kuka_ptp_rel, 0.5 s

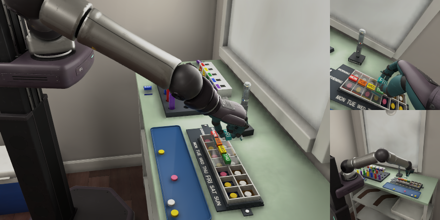R joints 67 69 53 83 -14 24 -45, 610 -217 116, 6 22 -97, 97 20 11, 12, tips 15 33 124, 23 60 125, 6 60 125, -10 42 57, -22 42 52. Torso joints 801. Base. Camera 494 -868 571, -7 86 -51, 100 8 -1

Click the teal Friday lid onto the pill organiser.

PTP_REL {A1 -0.93, A2 7.43, A3 -0.45, A4 -7.97, A5 -1.00, A6 2.34, A7 -4.91}
GRIP(0.0)
